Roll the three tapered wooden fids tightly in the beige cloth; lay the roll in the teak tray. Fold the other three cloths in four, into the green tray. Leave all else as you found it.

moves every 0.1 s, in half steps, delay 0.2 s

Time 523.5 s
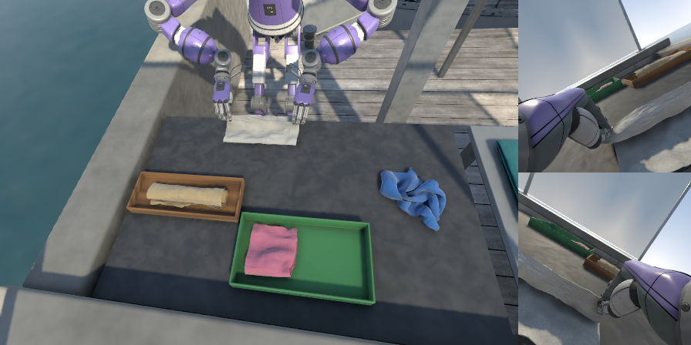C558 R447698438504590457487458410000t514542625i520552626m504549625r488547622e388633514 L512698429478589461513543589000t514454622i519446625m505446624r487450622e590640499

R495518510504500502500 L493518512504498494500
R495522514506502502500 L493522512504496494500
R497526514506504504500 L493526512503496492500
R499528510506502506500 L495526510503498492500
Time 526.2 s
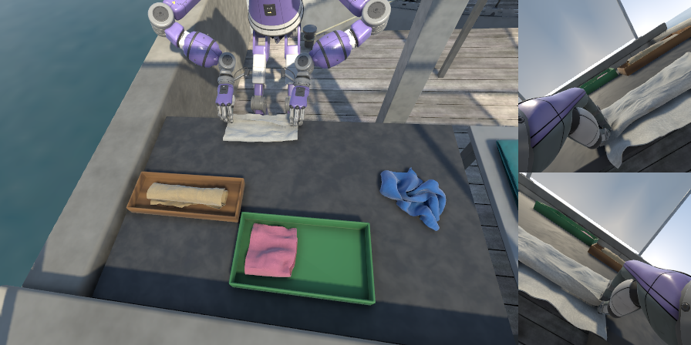C558 R446707445498593462487462408000t514542625i520552626m504550625r488547622e389637514 L510708436487592463513538591000t514454622i519446625m505446624r487450622e587645497

R499508508 L502508506
hold
hold
hold
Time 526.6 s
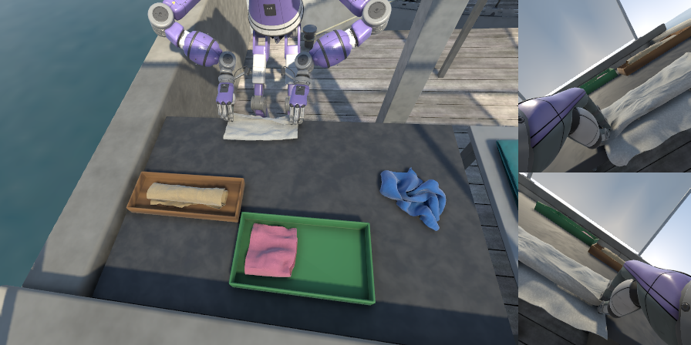C558 R446708447498592462487462408000t514542625i520552626m504550625r488547622e388638514 L510708438487592463513539591000t514453621i519445625m505446624r487450622e587646498

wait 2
R500500504498500500500 L502498502498500500500
R500494506492500499500 L502490504494500502500
R499488510484498499500 L501484508486500505500
R499486514476498500500 L501484512477502506500
R501492520472498502500e497524514 L503490520472502506500
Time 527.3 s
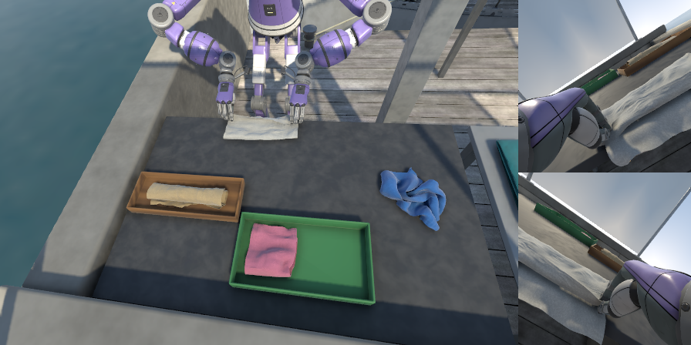C558 R446707448498592460487460409000t514542625i520552626m504550625r488547622e388638515 L510707438487591461513540591000t514453622i519445625m505446624r487450622e588646499

R502498524470498502500e501528510 L502498524470502506500
R502502524470500502500e503534510 L502502526470500506500
R502506524470500502500e507538511 L500504524470500506500
R501508520468500502500e511538509 L498506522470500506500
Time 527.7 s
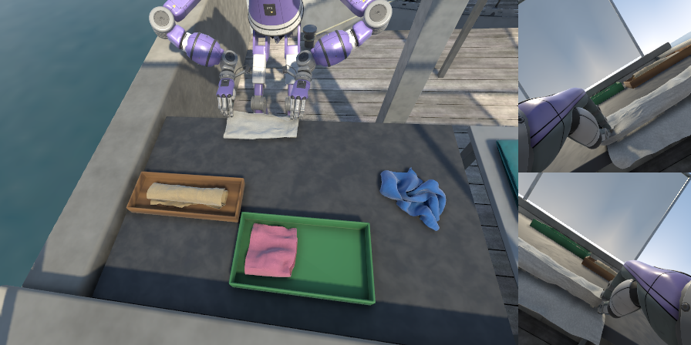C558 R446705451498582443489443419000t514542625i520551626m504549625r488547622e387643518 L511705442482582445512557581000t514453622i519445625m505446624r487450622e590650503

R501510516470500504500e514538505 L501510518470500504500
R501510512476500502500e514530503 L501510514476500502500
R501506508484500501500 L499508508484502501500
R500504504492500501500
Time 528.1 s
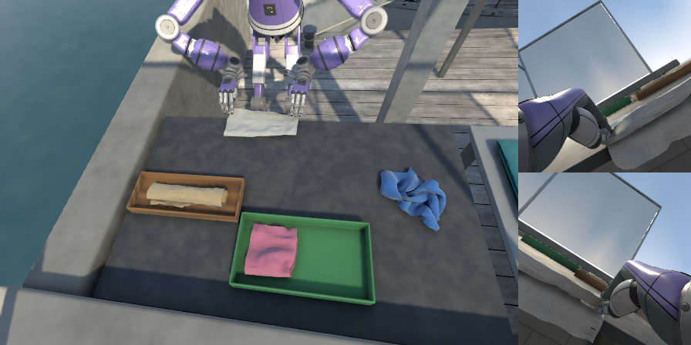C558 R447705455496567426490426433000t514542625i520551626m504549625r488547622e389651520 L511705446479567428509574566000t514454622i519446625m505446624r487450622e589657507

hold
hold
hold
hold
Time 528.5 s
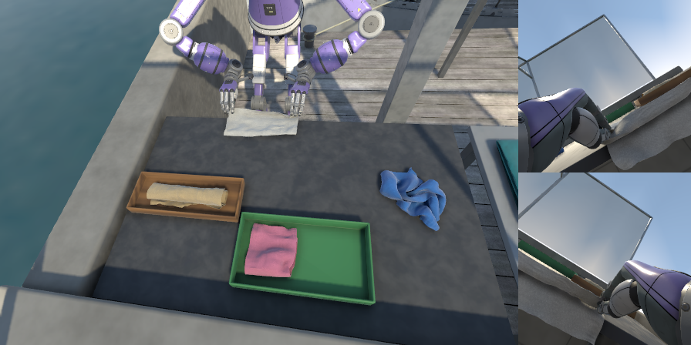C558 R447706456496561421491421439000t514542625i520551626m504549625r488547622e390654520 L511706447478561424509579561000t514454622i519446625m505446624r487450622e588659507

hold
hold
hold
hold
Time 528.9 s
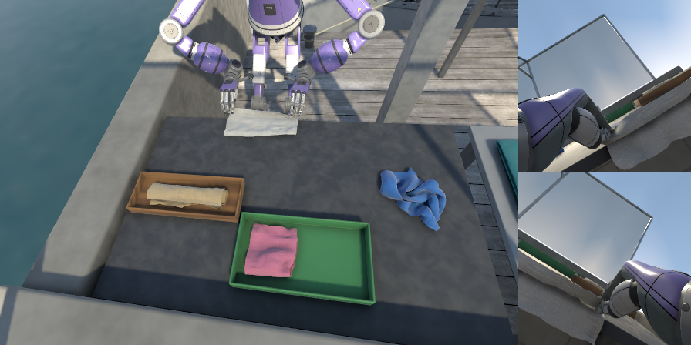C558 R447706455496561421491421439000t514542625i520551626m504549625r488547622e390654520 L511706447478561424509579561000t514454622i519446625m505446624r487450622e588659507

hold
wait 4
R500504506496500500500 L501504508496500502500
R499508510492500501500e499520512 L503506514492500501500
R499510514492500501500e499526518 L503508518490500501500
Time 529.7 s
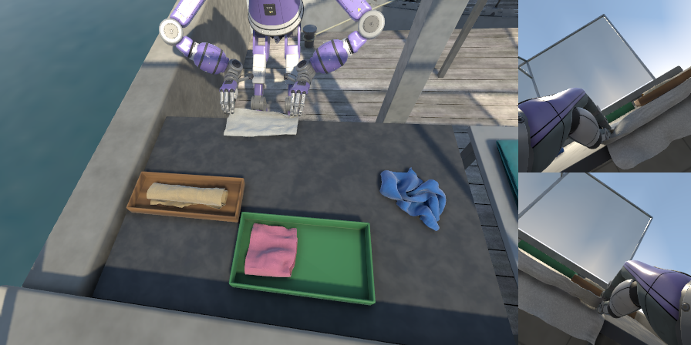C558 R447706456496561421491421440000t514542625i520551626m504549625r488547622e390654520 L511706447478561424509579561000t514454622i519446625m505446624r487450622e588659507

R499510514492500501500e501524516 L501508516492500501500
R499504508494500502500e501512510 L499506510494500502500
hold
L502500500
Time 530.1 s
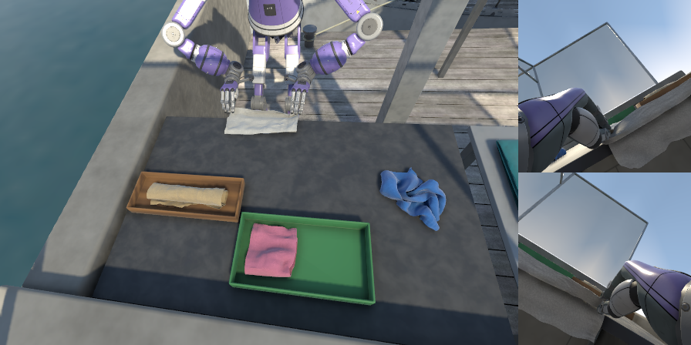C558 R447708458495556418492418444000t514542625i520551626m504549625r488547622e391658523 L511707450478556420508583556000t514454622i519446625m505446624r487450622e588662509

hold
hold
hold
hold
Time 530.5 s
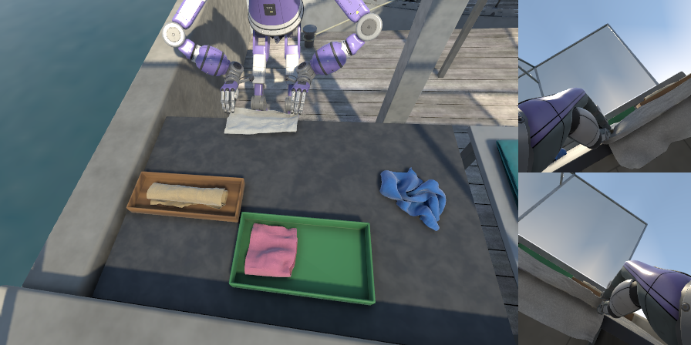C558 R447708458495556417492417445000t514542625i520551626m504549625r488547622e391659523 L511707450477555420508583555000t514454622i519446625m505446624r487450622e588662509

hold
hold
hold
R500500500498500500500
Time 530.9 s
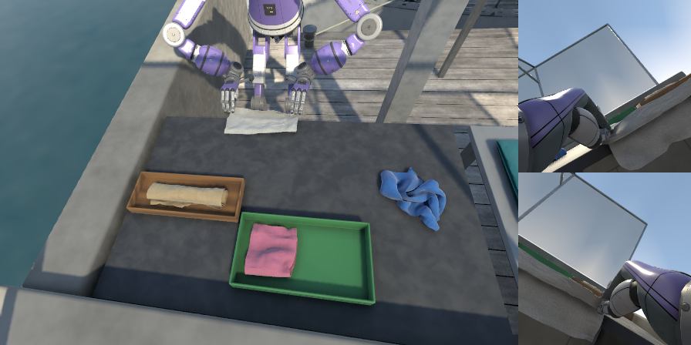C558 R447708458495556417492417444000t514542625i520551626m504549625r488547622e391659523 L511707450477555420508583555000t514454622i519446625m505446624r487450622e588662509

Rt503524489i499484493m501495497 L500498500t503486494i501512495m500503499r500499500
R500498502498500500500t502510495i500495497m500502499r500506500 Lt502498499i501505498m500499500r500495500
Rt500502499i499500499m500502500r500505500 L500498502498500500500t501508502i501498500m499497501r500492500
R500498502t499493500i497507500m500508501r500510500 L500498502t500514502i500492500m499493501r500492499
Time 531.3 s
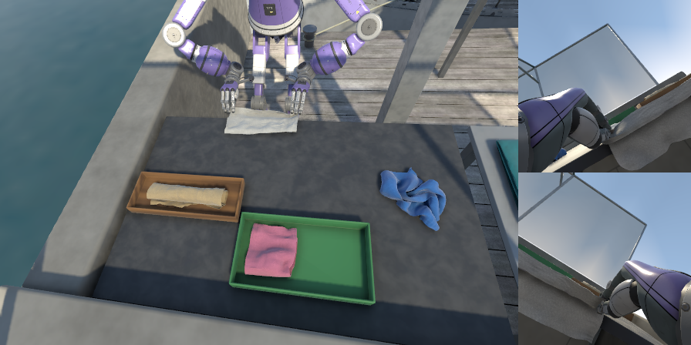C558 R447708458495555417492417445000t515542625i522551626m504549625r488547622e391659523 L511707450477555420508583555000t514454622i520446625m505446624r487450622e588662509

R500498504t500496500i498503499m500504501r500504500 L502498504498500500500t500511502i500495500m500496501r500495500
R497496508t501490500i499508499m501510501r500508500 L504498506t500512501i500491501m500493501r500492500
R497498512t500497500i499503500m500502500r500502500 L503500512498500502500t500504500i500497500m500497500r500496500
R497498516t500494500i500507501m500506500r500507500 L505500516496500502500t500506500i500493500m500493500r500492500
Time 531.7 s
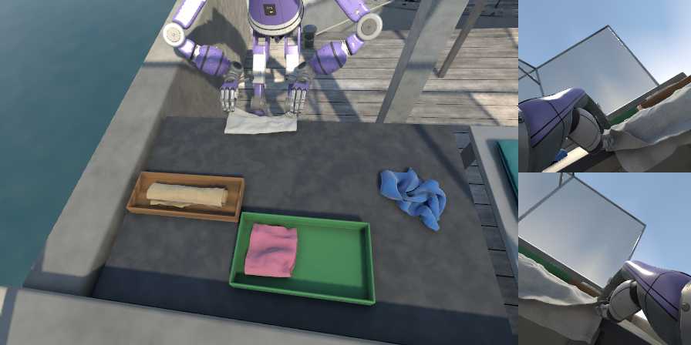C558 R447707459495555416492416446003t515538624i521555625m504556625r488556622e391659523 L512707451478554419508584554011t515466624i521440625m504440625r487441621e588662509

R495496520t500498500i500502501m500502500r500503500 L507500519t500501500i500499500m500498500r500498500e502500502
R486494525500496496500t500493500i501507500m500508500r500509500 L506502525498500500500t500506500i500494500m500494500r500494500
R480492529502492494500t500498500i500501500m500501500r500502500 L506502530496500500500t500503500i500498500m500497500r500497500
R476490530504490494500t500494500i500506500m500506500r500506500 L508504533t500506500i500494500m500494500r500494500
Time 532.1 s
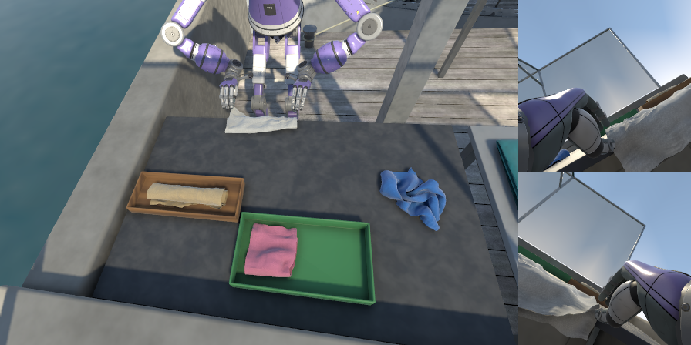C558 R446706463496555417492417446015t515532624i521562626m504562625r487562622e389659525 L513707454477552418507585552022t515472624i521435625m504435625r487434621e589662510

R476490528505490492500t500498500i500501500m500501500r500501500 L508506531496500500500t500502500i500498500m500498500r500498500
R480492523504494494500t500493500i500507500m500507500r500507500e470484534 L506506525t500503500i500497500m500497500r500497500
R485496515502496496500e478492531 L505504516
hold
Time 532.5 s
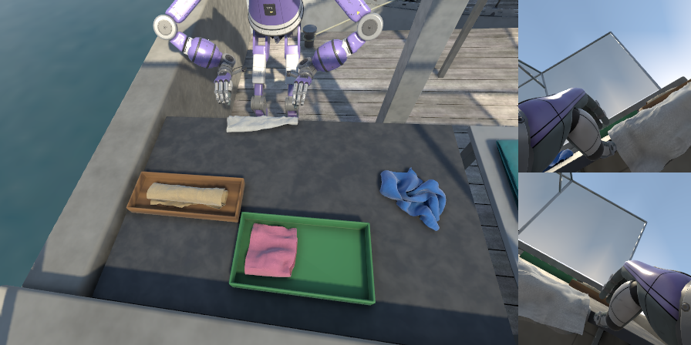C558 R442705468503557418492418443024t515527624i521566626m504567626r487567622e382654532 L514707460477550417508586550032t515476624i521430625m504430625r487429621e590663513

R498500502 L500500502
R500500500
hold
hold
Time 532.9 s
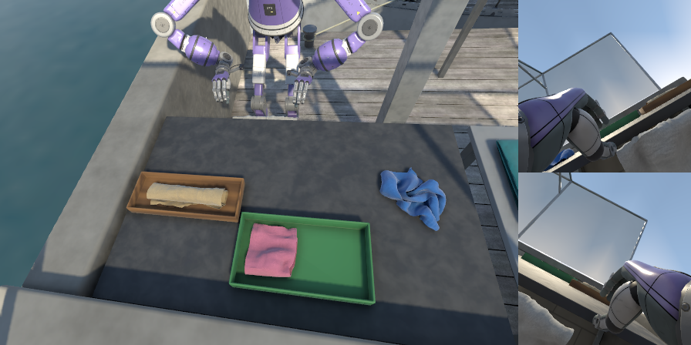C558 R440704471506558419492419442034t515522624i521571626m504571626r487572622e379653536 L515708462477550416508586550034t515478624i521429625m504428625r487428622e590664514

hold
hold
hold
hold
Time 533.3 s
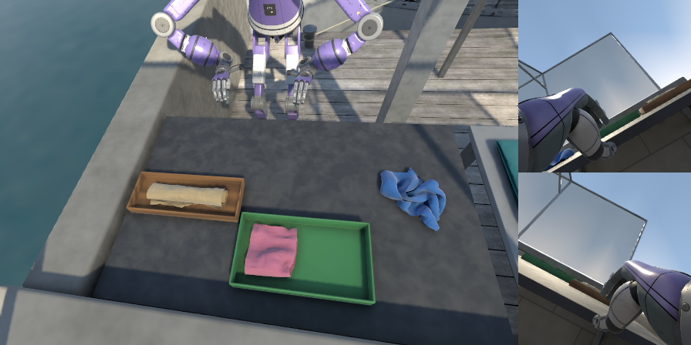C558 R440704471505558419492419442034t515522624i521571626m504571626r487572622e379653536 L515708462477550416508586550034t515478624i521429625m504428625r487428622e590664514

hold
hold
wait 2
R498502502508500499500 L502502500508500501500t500501500i500499500
R496504506516500499500t500498500i500502500m500502500r500501500 L506502500516498499500t500502500i500498500m500499500r500499500
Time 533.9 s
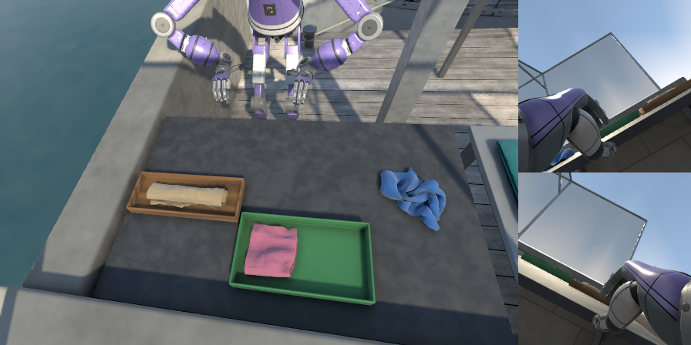C558 R440704471505558419492419442034t515522624i521571626m504571626r487572622e379653535 L515708462477550416508586550034t515478624i521429625m504428625r487428622e590664514

R493504510524502500500 L508502501524498496500
R493506510528502500500 L510504503530498494500m500498500r500498500e520470497
R491508509530502498500r500501500 L510506503534498494500
R491510509532504498500t500499500i500501500m500501500r500502500 L510508503534498494500t500501500i500499500
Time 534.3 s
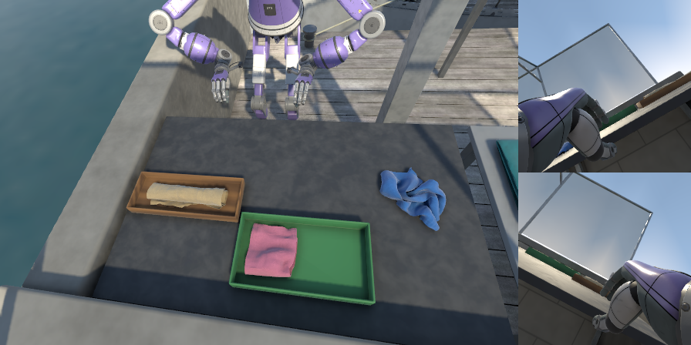C558 R439705472505566425491426434036t515521624i521573626m504573626r487573622e377651537 L516709463479559422508581559037t515479624i521427625m504428625r487427622e592662514

R491512509532504498500 L510508503532500494500
R493514510530502500500e490474499 L510510501532500494500
R493514510530500500500e492472497 L510512501534498494500
R493514508532502500500 L510512503535498492500
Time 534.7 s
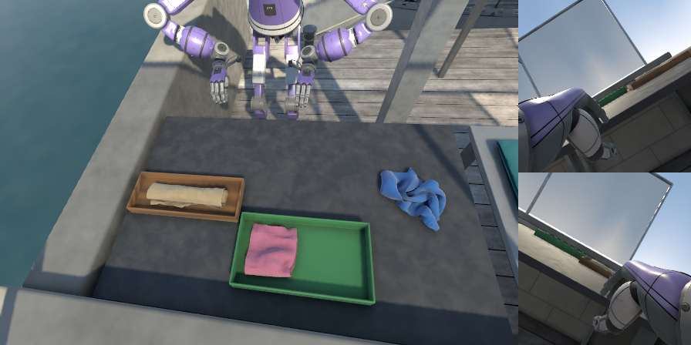C558 R437708475505581442488443419039t514520624i521574626m504574626r487575622e374646539 L518711464482577439511563577039t515480624i521426625m504426625r487426622e596655514

R491516507532502498500t501499500 L510512503533500492500
R491518507532500500500 L510514503533500492500
R492520505530500500500 L508514503533500492500
R492520505530502500500 L510516501533498492500e499476482
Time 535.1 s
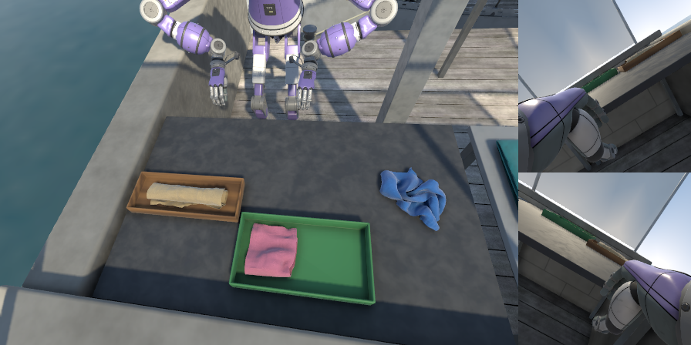C558 R436712477505592462487463408039t515520624i521574626m504574626r487575622e373641539 L520714465487591460513542590039t515480624i521426625m504426625r487426622e599650513

R492522505532502500500 L510520501533498492500e496476478
R494524506532500502500 L510522503533500492500
R494528506532500502500e510480471 L508522503535500492500
R492530505532500502500 L508524503535500492500
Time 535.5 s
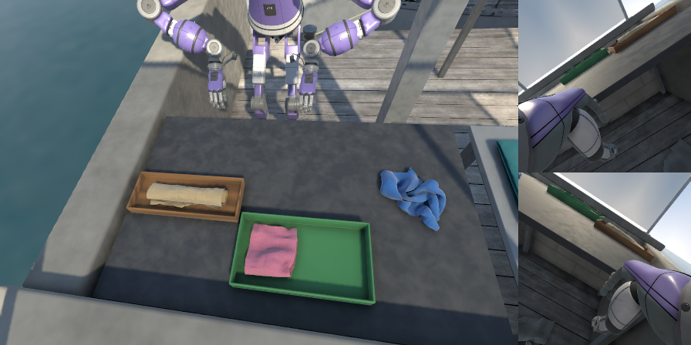C558 R434716479505599484486485402040t515519624i521574626m504574626r487575622e373637537 L523718466493598482514518597039t515480624i521426625m504426625r487426622e598645510

R492530503532500502500 L508524503533500492500
R494530504530500502500 L510524503531500492500
R494522502524500502500 L508520503525500494500
R496516502516500501500 L504514502516500495500
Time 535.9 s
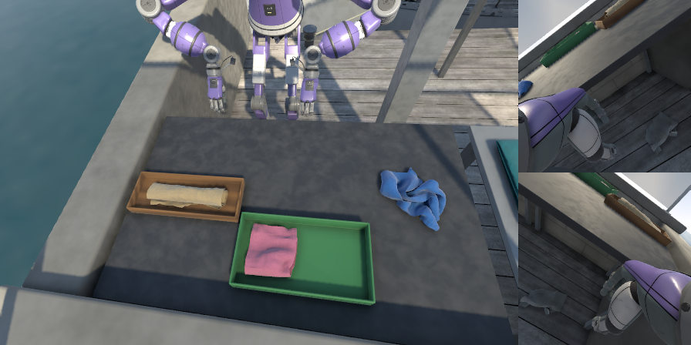C558 R432723482504600508486508401040t515519624i521574626m504574626r487575622e375634531 L525723468499600507515493599039t515480624i521426625m504426625r487426622e596642506

R498508502508500501500 L502506502508500497500
hold
hold
R500522502498500502500
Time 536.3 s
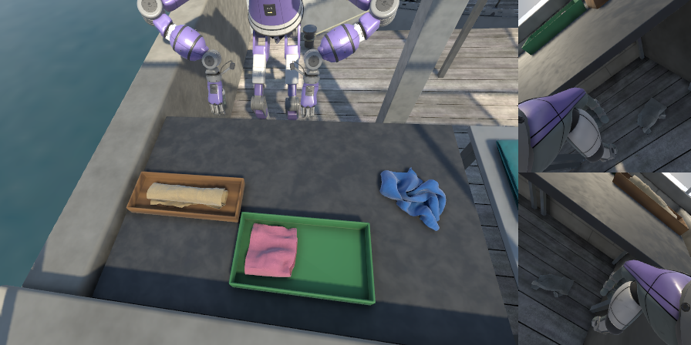C558 R432726482503598520486521403040t515519624i521574626m504574626r487575622e377633527 L526726469503598520514480597039t515480624i521426625m504426625r487426622e594642503

R500546502
R500568504496500500500e517540489
R500582504494500500500e521548489
R501586508494500502500e523556494
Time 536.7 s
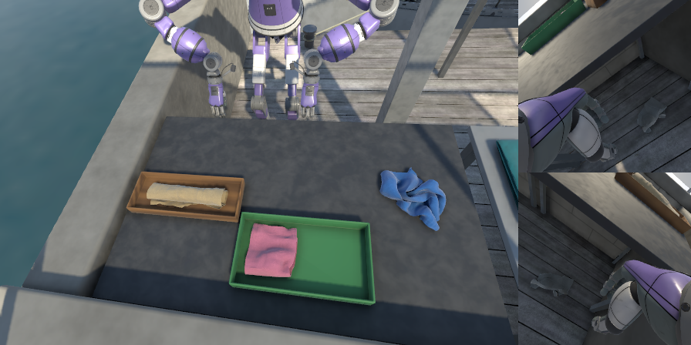C558 R432731483503598520486520403040t515519624i521574626m504574626r487575622e378636526 L526726469503598520514480597039t515480624i521426625m504426625r487426622e594642503

R501590508494500502500e524560498
R501590508494500500500e526562502
R501588510494500500500e530560502
R503586510
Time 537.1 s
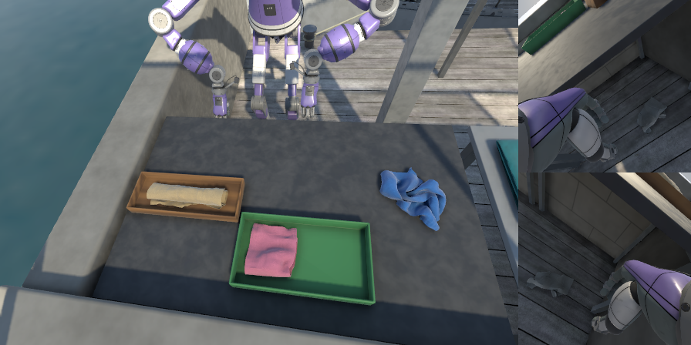C558 R432747484502599517486517402040t515519624i521574626m504574626r487575622e383647525 L526726469503598520514480597039t515480624i521426625m504426625r487426622e594642503

R503588510496500502500
R505586512494500502500
R505586514e541562513
R507586517496500500500e547560511
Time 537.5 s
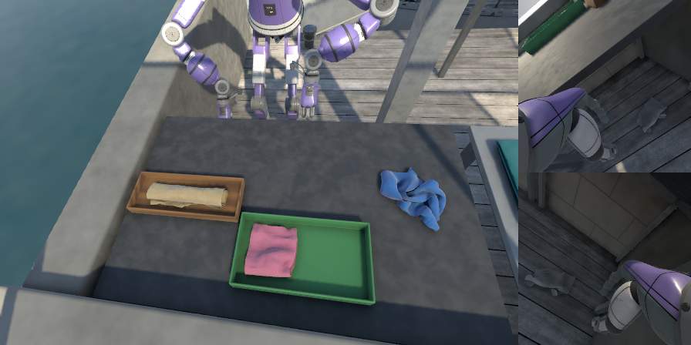C558 R432768486502599513486514402040t515519624i521574626m504574626r487575622e390660525 L526726469503598520514480597039t515480624i521426625m504426625r487426622e594642503

R509586517496500500500e551562518
R509586519496500500500e556564524
R509580519e560560526
R509564515498500502500e555548522
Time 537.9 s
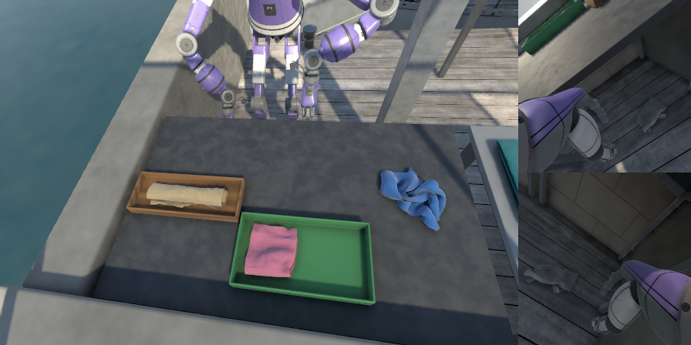C558 R434787489502599511486511402040t515519624i521574626m504574626r487575622e400674528 L526726469503598520514480597039t515480624i521426625m504426625r487426622e594642503

R505542508e539532517
R502520504e519516509
R500506502498500500500e506504502 L500500500
hold
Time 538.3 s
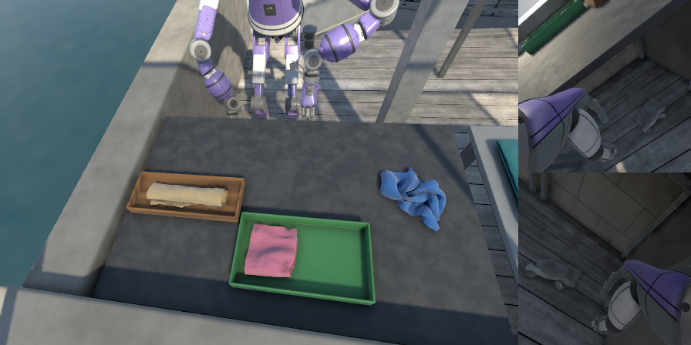C558 R435801492501600510486510401040t515519624i521574626m504574626r487575622e411684533 L526726469503598520514480597039t515480624i521426625m504426625r487426622e594642503

hold
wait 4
L500502500
R500502500e497504508
Re497506510
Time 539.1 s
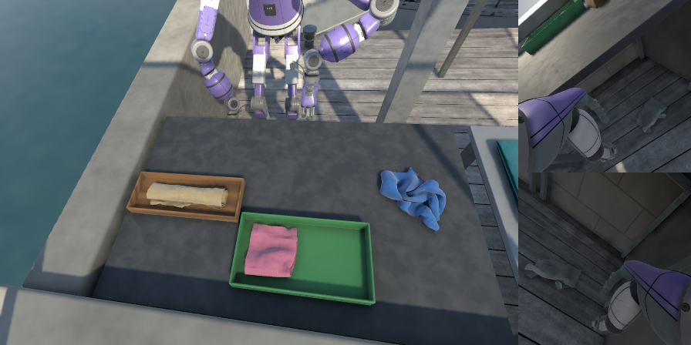C558 R435801492501600509486509401040t515519624i521574626m504574626r487575622e412684533 L526726469503598520514480597039t515480624i521426625m504426625r487426622e594642503

L500500500
R500500498 L500502500e502508504
R500502500 Le502512506
R500502500e497506510 L500502500
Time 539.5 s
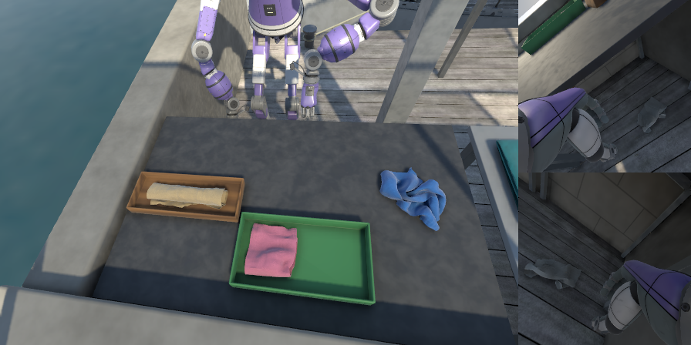C558 R435802492501600509486509401040t515519624i521574626m504574626r487575622e412685534 L526726469503598520514480597039t515480624i521426625m504426625r487426622e594642503

R500502500e497508512 L500502500
R500504500e499506508
Re500506504 L500502500e502510504
R500502500 L500502500e502512506
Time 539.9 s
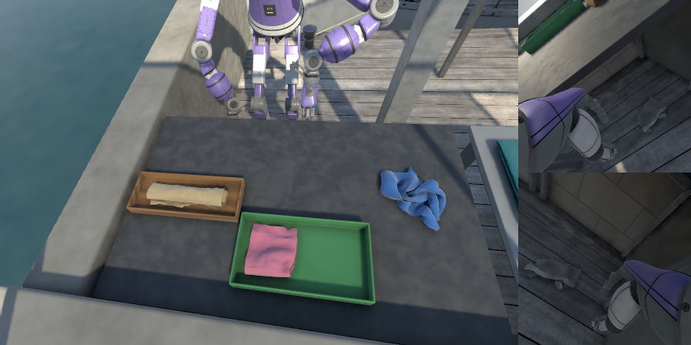C558 R435802492501600509486509401040t515519624i521574626m504574626r487575622e411686536 L526727469503598520514480597039t515480624i521426625m504426625r487426622e594644504

R500504500 L500504500e502510504
R500504500 L500504500e500508502
R500504500e497508508 Le500506502
Re497508510 L500504500
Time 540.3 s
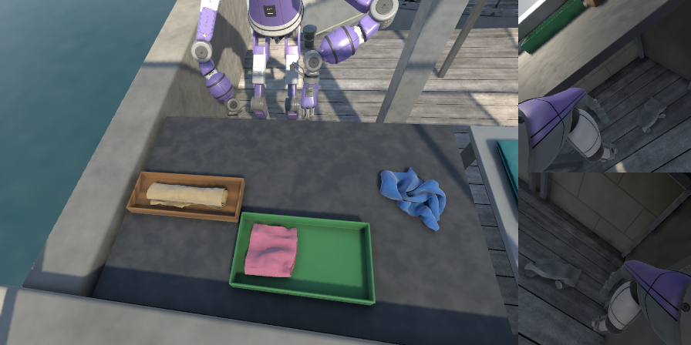C558 R435803492501600509486509401040t515519624i521574626m504574626r487575622e411687536 L526728469503598520514480597039t515480624i521426625m504426625r487426622e595646505

R500504502 L500504498
R500504500 L500504500e500510502
R500506500 L500504500e502512504
R500504500 L500504500e502510502
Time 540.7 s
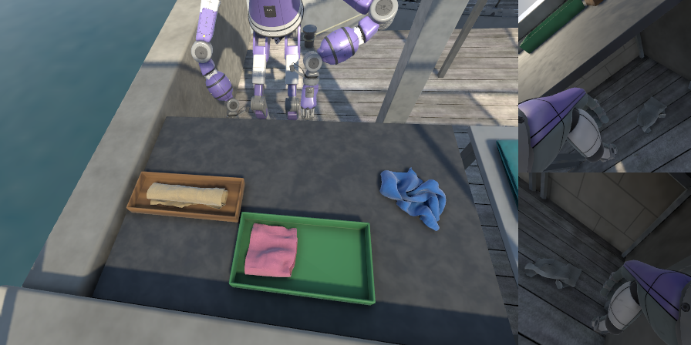C558 R435803492501600509486509401040t515519624i521574626m504574626r487575622e411688538 L526729469503598520514480597039t515480624i521426625m504426625r487426622e595647505

R500504498 L500504500e500508502
R500506500e499510510 L500506500e500508502
R500506500e499510512 L500506500e500508502
R498506502e497508508 L500506500e500510502
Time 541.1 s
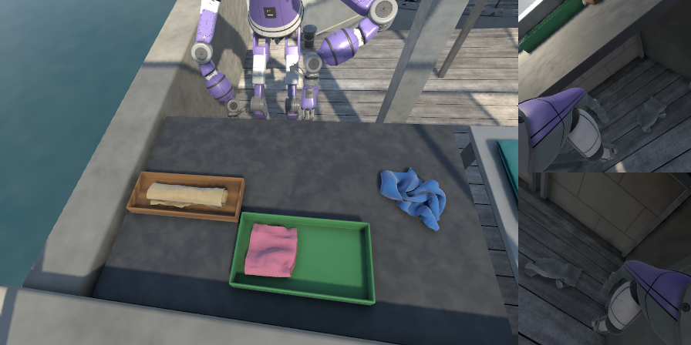C558 R436804492501600509486509401040t515519624i521574626m504574626r487575622e411690537 L526729469503598520514480597039t515480624i521426625m504426625r487426622e595649505

R500504500e500506504 L500506500e500510502
R500506500e500508504 L500506500e500510502
R500506500e500508504 L500506500e500510502
R500506500e500508504 L500506500e500510502
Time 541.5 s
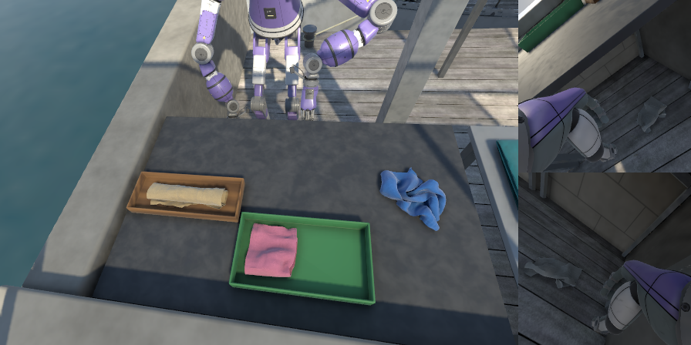C558 R435806492501600509486509401040t515519624i521574626m504574626r487575622e410691539 L526731469503598520514480597039t515480624i521426625m504426625r487426622e595651506

R500506500e500508504 L500506500e500510502
R500508500e500510504 L500506500e500510502
R500508500e500510504 L500506500e502510502
R500506500e500508504 L500508500e500510502
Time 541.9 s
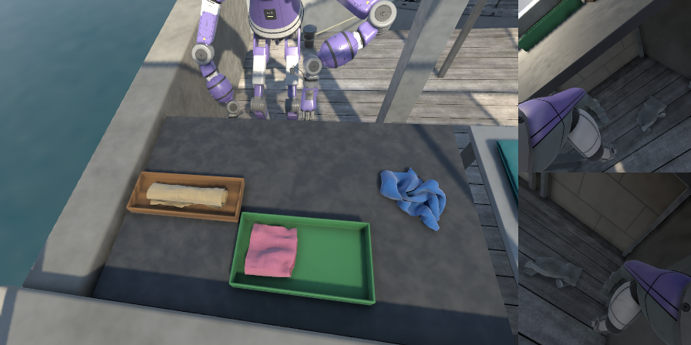C558 R435807492501600509486509401040t515519624i521574626m504574626r487575622e410693540 L526732469503598520514480597039t515480624i521426625m504426625r487426622e595653506

R500506500e500508504 L500508500e500510502
R500508500e500510504 L500508500e500510502
R500508500e500510504 L500508500e500512502
R500508500e500510504 L500506500e500512502
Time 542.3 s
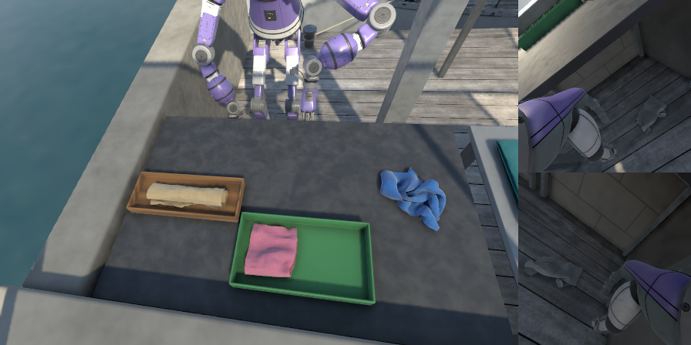C558 R435809492501600509486509401040t515519624i521574626m504574626r487575622e410695541 L526734469503598520514480597039t515480624i521426625m504426625r487426622e595655507

R500508500e500510504 L500506500e500510502
R500508500e500510504 L500508502e500510500
R500508500e500510504 L500508500e500512502
R500508500e500510504 L500510500e500512502
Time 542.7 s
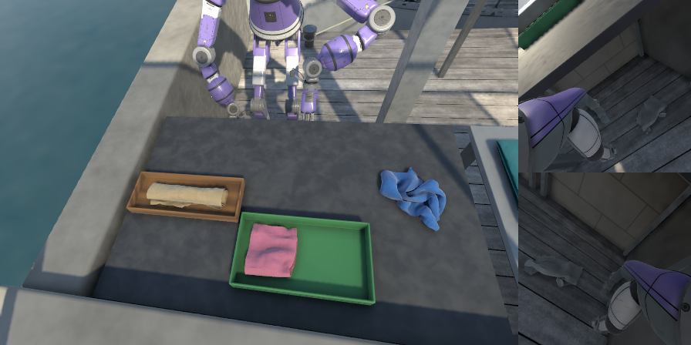C558 R435810492501600509486509401040t515519624i521574626m504574626r487575622e410697542 L526735469503598520514480597039t515480624i521426625m504426625r487426622e596657507

R500508500e500510504 L500510500e500512502
R500508500e500510504 L500508500e500512502
R500508500e500510504 L500508500e500512502
R500508500e500510504 L500508500e500512500
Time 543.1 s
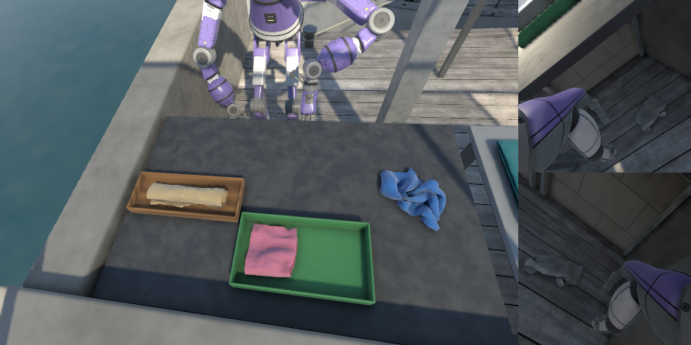C558 R435812492501600509486509401040t515519624i521574626m504574626r487575622e410699543 L526737469503598520514480597039t515480624i521426625m504426625r487426622e596660507

R500510500e500512504 L500508500e500512500
R500510500e502512504 L500510500e500512502
R500510500e502510504 L500510500e500514502
R502508500e502510502 L500510500e500514502
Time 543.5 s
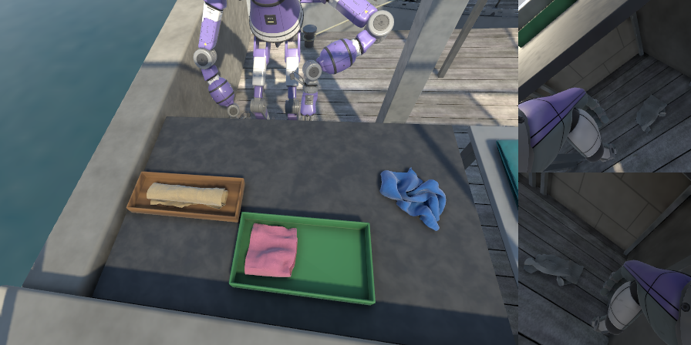C558 R435814492501600509486509401040t515519624i521574626m504574626r487575622e410702543 L526739469503598520514480597039t515480624i521426625m504426625r487426622e596662508

R502508500e500510502 L500510500e500512500
R500510500e500512504 L500510500e500512500
R500510500e502512504 L500510500e500514502
R500510500e502512504 L500508500e500512502
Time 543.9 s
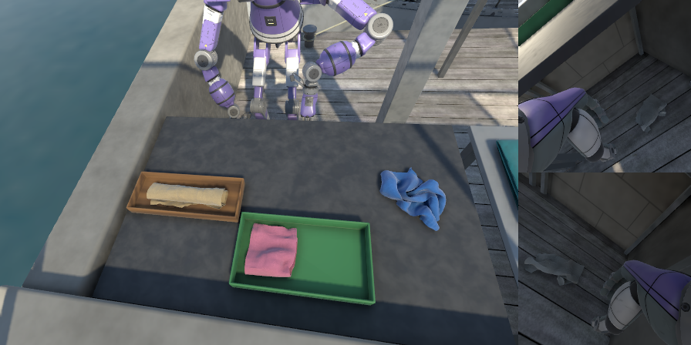C558 R436816492501600509486509401040t515519624i521574626m504574626r487575622e411704544 L526741469503598520514480597039t515480624i521426625m504426625r487426622e596665508

R500510500e502512504 L500510500e500512500
R500510500e500512504 L500510500e500514500
R500510500e500512502 L500510500e500514502
R500510500e502512502 L500510500e500514502
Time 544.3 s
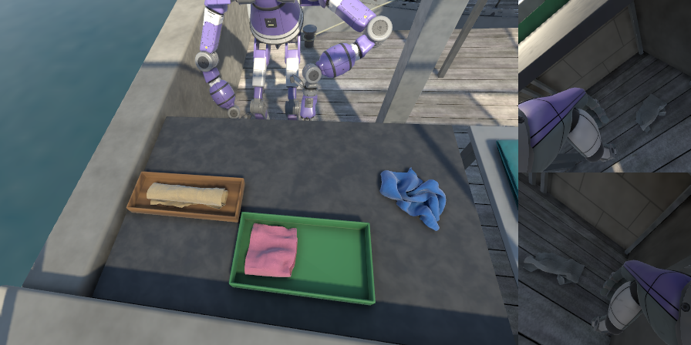C558 R435818492501600509486509401040t515519624i521574626m504574626r487575622e411706545 L526743469503598520514480597039t515480624i521426625m504426625r487426622e596668508

R500510500e502512504 L500510500e500514502
R500510500e502512504 L500510500e500514500
R500512500e502512502 L500512500e500514500
R500510500e502512502 L500512500e500514500
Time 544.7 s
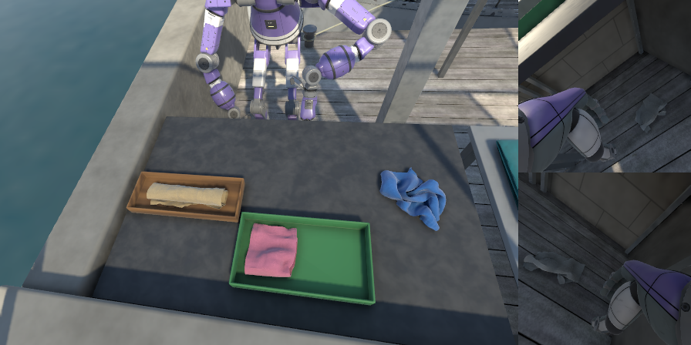C558 R435820492501600509486509401040t515519624i521574626m504574626r487575622e411709546 L526745469503598520514480597039t515480624i521426625m504426625r487426622e596671509

R500510500e500512502 L500512500e500514502
R500510500e500512504 L500510500e500514502
R500512500e502514504 L500510500e500514500
R500512500e502512502 L500510500e500512500
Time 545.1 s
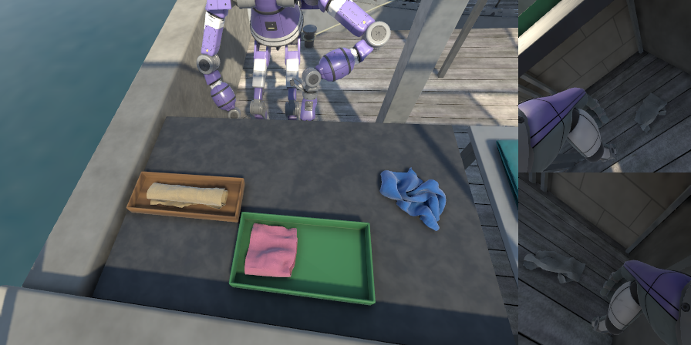C558 R435823492501600509486509401040t515519624i521574626m504574626r487575622e411711546 L526748469503598520514480597039t515480624i521426625m504426625r487426622e596674509

R500512500e502512502 L500512500e500514502
R500510500e502512504 L500512500e500514502
R500510500e500512504 L500512500e500514502
R500510500e500512502 L500510500e500514500
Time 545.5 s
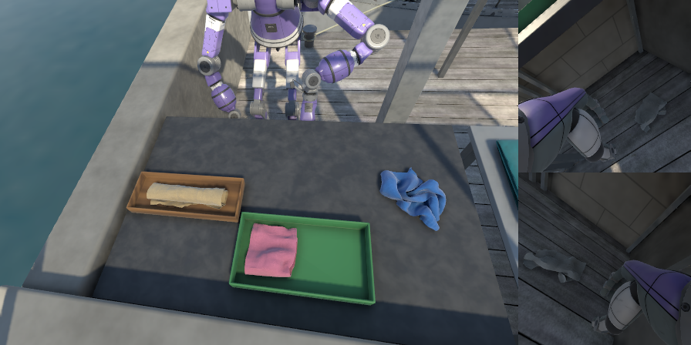C558 R436825492501600509486509401040t515519624i521574626m504574626r487575622e411714547 L526750469503598520514480597039t515480624i521426625m504426625r487426622e596676509

R498512500e502512502 L500510500e500514500
R500512500e502512504 L500512500e500514502
R500512500e502512504 L500512502e500514502
R500512500e500512502 L500512500e500514500
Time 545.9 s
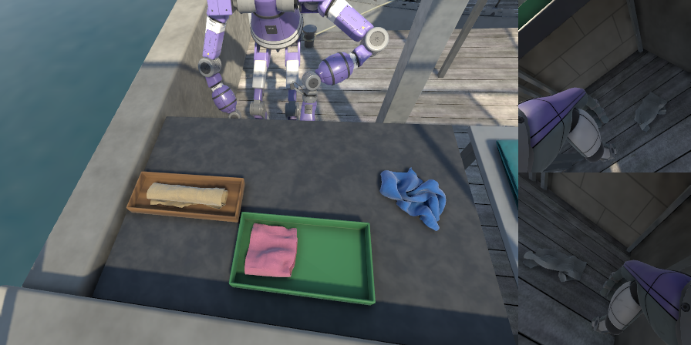C558 R436827492501600509486509401040t515519624i521574626m504574626r487575622e412717547 L526752469503598520514480597039t515480624i521426625m504426625r487426622e596679510

R500510500e500512502 L500510500e500514500
R500510498e500512504 L500510500e500514502
R500512500e502512504 L500512500e500514502
R500512500e502514504 L500512500e500514502
